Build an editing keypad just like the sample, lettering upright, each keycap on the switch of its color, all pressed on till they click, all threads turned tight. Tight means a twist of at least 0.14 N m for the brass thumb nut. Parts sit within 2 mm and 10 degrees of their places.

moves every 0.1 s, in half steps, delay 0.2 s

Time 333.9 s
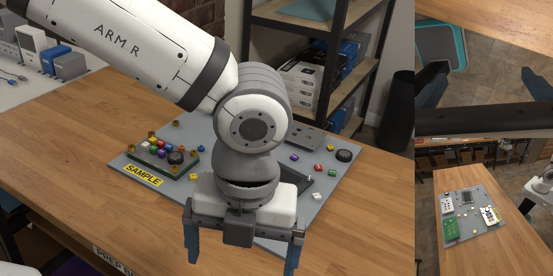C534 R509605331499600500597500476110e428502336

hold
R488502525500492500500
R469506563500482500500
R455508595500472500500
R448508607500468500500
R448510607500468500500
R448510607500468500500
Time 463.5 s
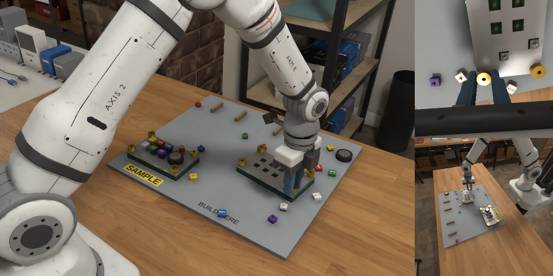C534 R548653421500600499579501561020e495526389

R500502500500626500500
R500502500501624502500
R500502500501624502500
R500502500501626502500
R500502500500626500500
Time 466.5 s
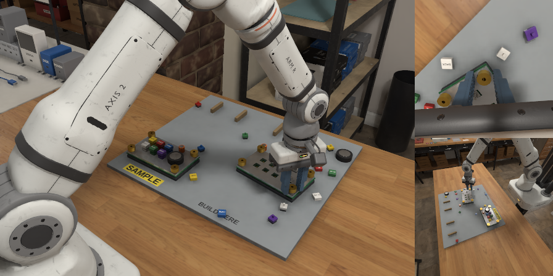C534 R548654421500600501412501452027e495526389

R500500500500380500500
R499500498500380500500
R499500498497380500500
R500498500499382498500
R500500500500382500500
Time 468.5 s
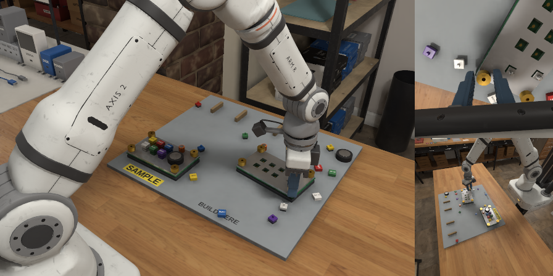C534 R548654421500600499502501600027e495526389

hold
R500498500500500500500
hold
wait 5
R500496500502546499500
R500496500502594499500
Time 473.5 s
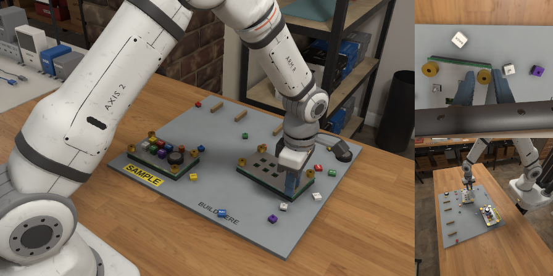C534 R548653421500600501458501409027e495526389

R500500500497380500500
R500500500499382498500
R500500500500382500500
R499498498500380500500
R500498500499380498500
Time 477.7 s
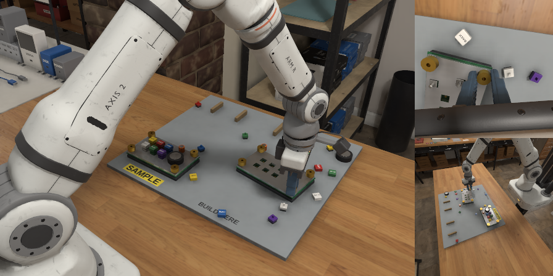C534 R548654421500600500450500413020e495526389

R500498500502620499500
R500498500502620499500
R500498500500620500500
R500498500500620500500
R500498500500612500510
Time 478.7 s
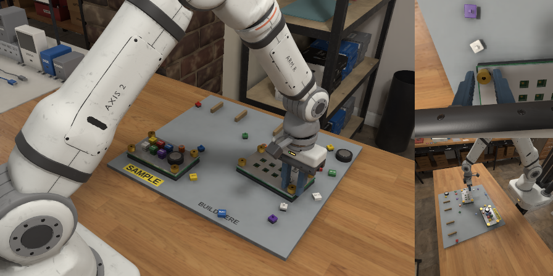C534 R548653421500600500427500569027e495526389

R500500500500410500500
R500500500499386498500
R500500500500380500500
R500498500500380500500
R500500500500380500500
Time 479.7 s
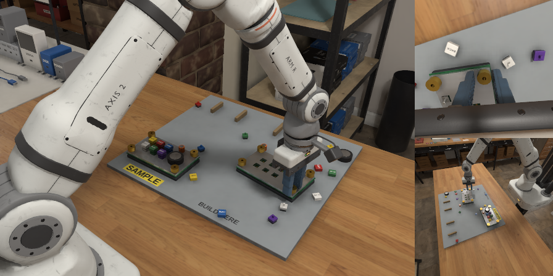C534 R548654421500600501440501420027e495526389

R500500500500380500500
R500498500499380498500
R500500500499380498500
R500500500499382498500
R500500500500382500500
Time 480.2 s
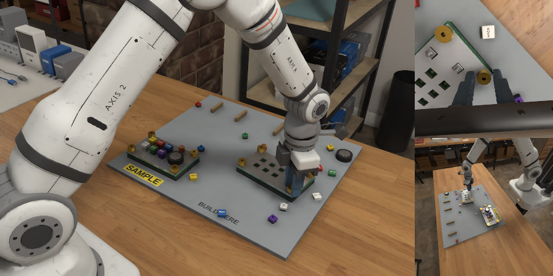C534 R548653421500600501541501409027e495526389

R499498498500380500500
R499500498500380500500
R500500500499380498500
R500500500499380498500
R500498500499382498500
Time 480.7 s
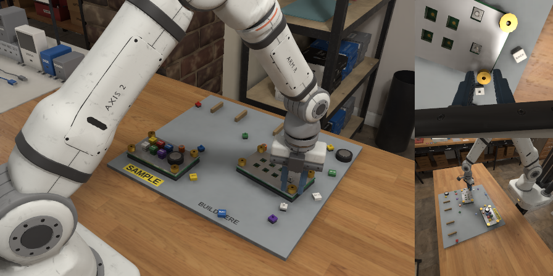C534 R548654421499600500600501490027e495526389

R500500500500382500500
R500500500500380500500
R500500500499380498500
R500498500499380498500
R500500500500388500482
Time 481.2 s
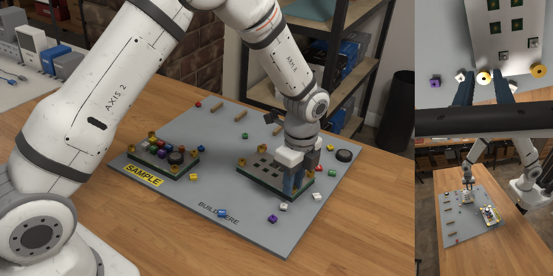C534 R548654421499600500566501575027e495526389

R500500500500428500500
R499500498500472500500
hold
hold
hold
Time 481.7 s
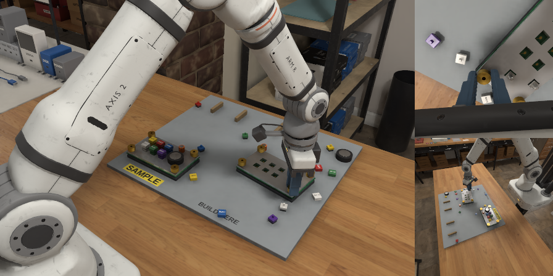C534 R548654421500600500497500600019e495526389

R500498500500546500500
R500498500500594500500
R500498500500618500500
R500498500500620500500
R500498500501620502500
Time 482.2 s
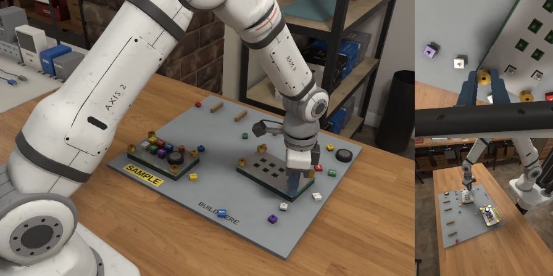C534 R548654421500600499528501596019e495526389

R500498500501618502500
R500498500500618500500
R500498500500620500500
R500498500500620500500
R500498500500620500500
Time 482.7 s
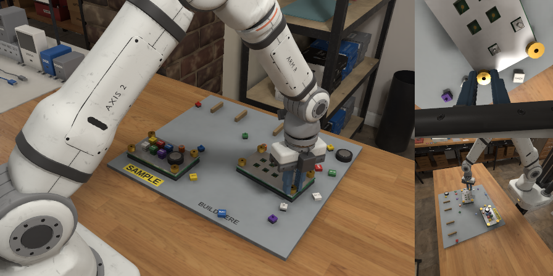C534 R548654421499600499597501523019e495526389

R500498500502620499500
R500498500502620499500
R500498500503620500500
R500498500501618502500
R500498500501618502500
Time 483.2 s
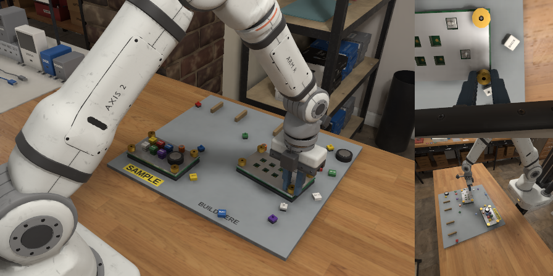C534 R548654421500600500560500420019e495526389

R500498500500620500500
R500498500502620499500
R500498500502620499500
R500498500502620499500
R500498500503620500500
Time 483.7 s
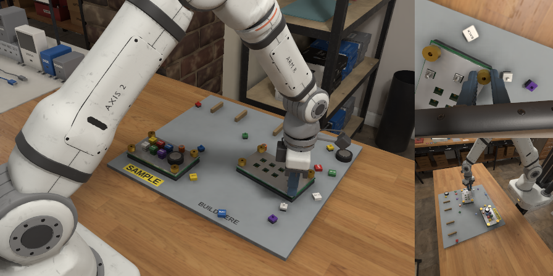C534 R548654421500600500469500405019e495526389

R500498500503620500500
R500498500500620500500
R500498500500618500500
R500498500500618500500
R500498500502620499500
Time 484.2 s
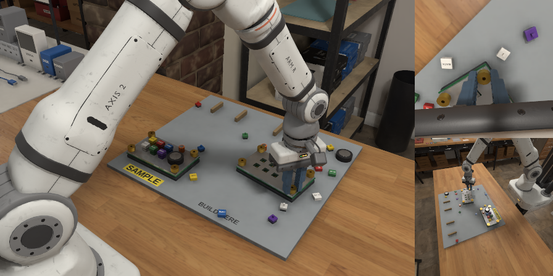C534 R548654421500600500402500480019e495526389

R500498500502612499510
R500498500500572500508
R499498498500530500500
hold
hold
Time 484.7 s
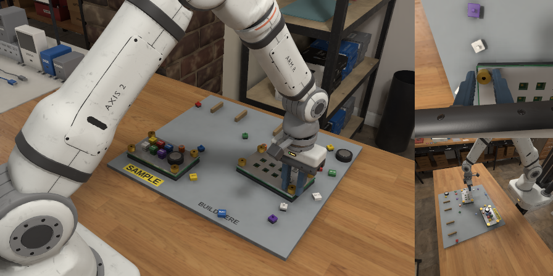C534 R548653421501600499426501567029e495526389

hold
R500486500
R504472502500494500503
R519468513500464500500
R536474526500428500500
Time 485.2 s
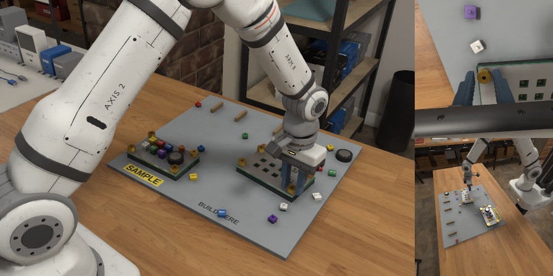C534 R548652421501600499427501569027e494525389

R548488537500406500500
R552496539500398500500
R554500538500394500500
R554500538500394500500
R554500538500394500500
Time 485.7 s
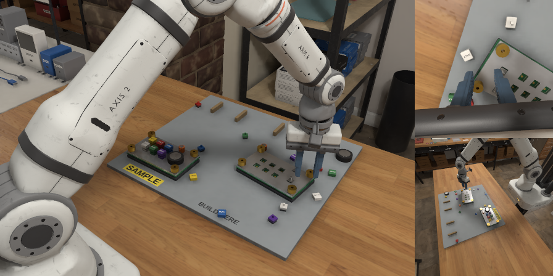C534 R559648429500600500400500506030e497528391

R552500539500394500500
R553502541500394497500
R552504539500398497500
R545516532500412500500
R533528523500432500500
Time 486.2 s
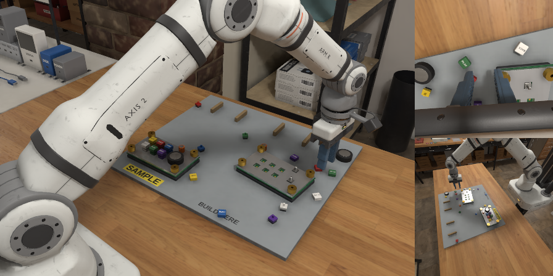C534 R572648439500600501436501423030e504539396

R518524512500462500500
hold
R500498500
hold
hold
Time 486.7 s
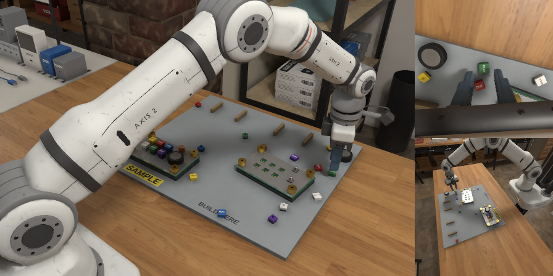C534 R578652443500600500472500404030e509549399

hold
R502518499
R502534499
R500536500
R500524500
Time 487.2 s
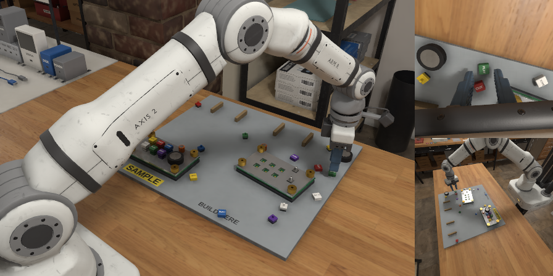C534 R578654443500600500472500404030e509549399

R499514498
R500510500
hold
hold
R500498500500500500478
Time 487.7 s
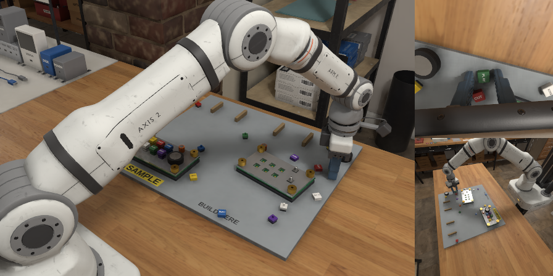C534 R578660443500600500472500404030e511553400

hold
hold
hold
hold
hold
hold
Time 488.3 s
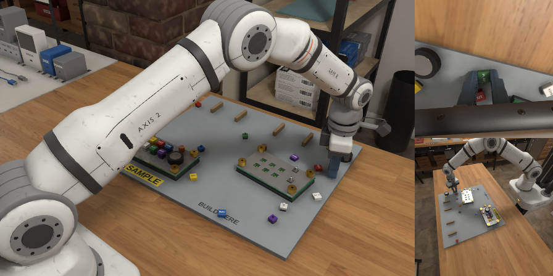C534 R578659443500600500472500404018e511553400

hold
R500484500
R497468502500496500500
R479454515502478499500
R457454533500456500500
R436462552500434500500
R422478562498420501500
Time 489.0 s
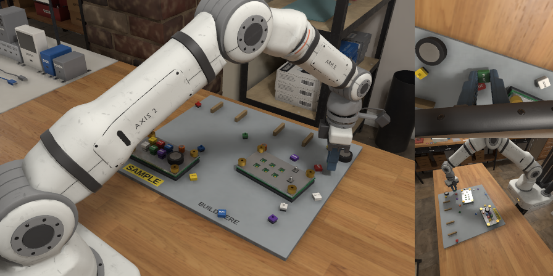C534 R575652446500600501486501401017e507547401

R417486566500414500500
R417486566500414500500
R417486566500414500500
R417486566500414500500
R418486567500414500500
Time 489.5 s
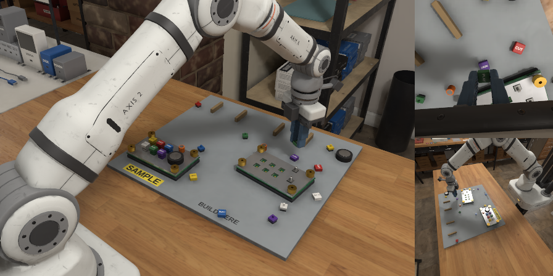C534 R556647461500600500550501414017e498542407

R418486565500412500500
R418486565500412500500
R422490562500418500500
R435504550500434500500
R456518535500454500500
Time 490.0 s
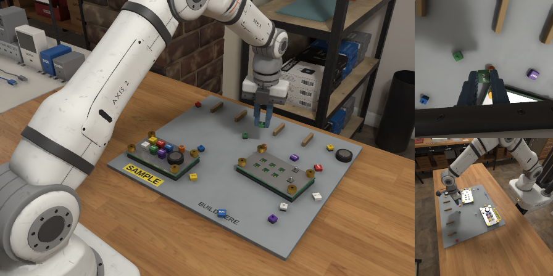C534 R535644478500600500596500474017e486538414

R478516518501476502500
hold
hold
hold
R500520500
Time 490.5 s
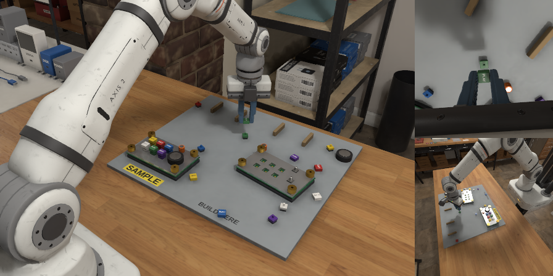C534 R528646484499600500600501502017e482540419

R499538498
R499542498
R500528500
R500514500
R500510500
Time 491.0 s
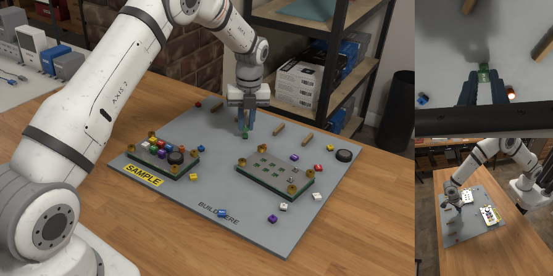C534 R528653484499600500600501502017e483542421

R500510500
R500510500
R500510500
R500512500
R500518500
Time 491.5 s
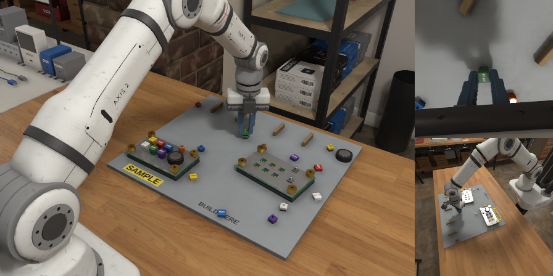C534 R528656484499600500600501502017e484544422

R499522498
R499522498
hold
hold
R499508498
R499496498
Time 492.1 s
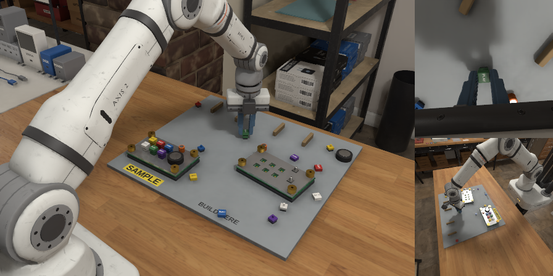C534 R528656484500600501600500502017e484545422

R499490498
R500482497500498500500
R502456486500492500500
R507434471499484498500
R512434440499470498500
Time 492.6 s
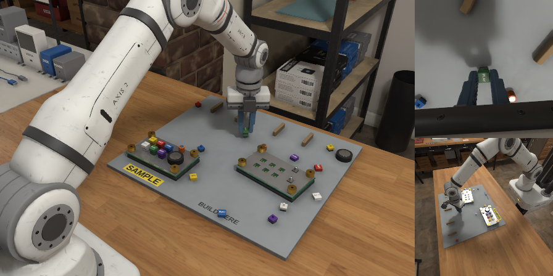C534 R528653484499600500600501503017e483543421

R517456410498454501500
R522476392498444501500
R524486388498442501500
R523488386499440498500
R522492389499442498500
